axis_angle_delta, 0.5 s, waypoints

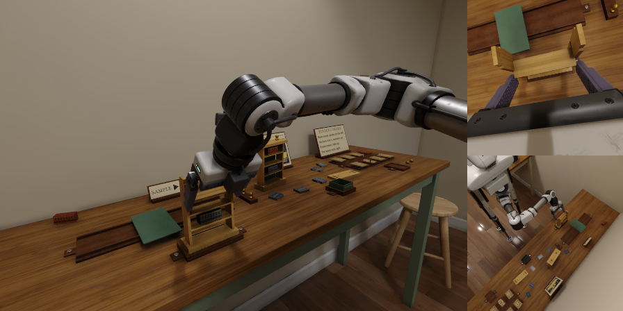R 709 232 947, 58 -1 -81, -2 -100 0, 101. Base. Camera 324 429 1142, 82 -52 -25, -55 -84 -4

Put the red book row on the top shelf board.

position: -0.5 0.0 -0.1; rotation: 0.40 0.41 0.82 0.2; gripper: 11.0
base: 0.0 0.0 0.0
